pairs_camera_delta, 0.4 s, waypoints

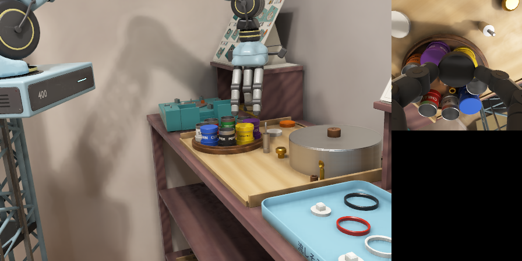R 167 -84 1250, 8 96 26, -31 27 -91, 47, tips 0 -36 176, 30 99 175, 0 34 178, -30 97 175. Camera 402, -7 -96 -26

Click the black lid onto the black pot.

position x=-74 y=+33 z=-13 rotation rx=-1.2 ry=-12.2 rz=-2.9 grip=-14 thumb thumb_x=+0 thumb_y=+11 thumb_z=-2 index index_x=+0 index_y=-2 index_z=+1 middle middle_x=+0 middle_y=-16 middle_z=-4 ring ring_x=+0 ring_y=-2 ring_z=+1
